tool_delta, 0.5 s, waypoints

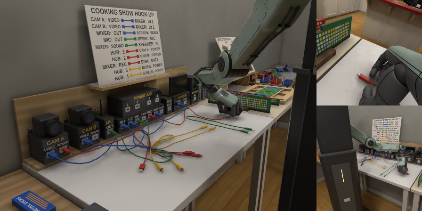R 375 421 1295, 20 94 27, 82 -1 -57, 15, tips 22 33 128, 23 80 131, 8 52 89, -14 48 79. Base. Camera 426, 0 27 96, 100 1 0

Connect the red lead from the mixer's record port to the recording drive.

R514521502502502500499t500500501i500500500m500500499r500500500 B500500500
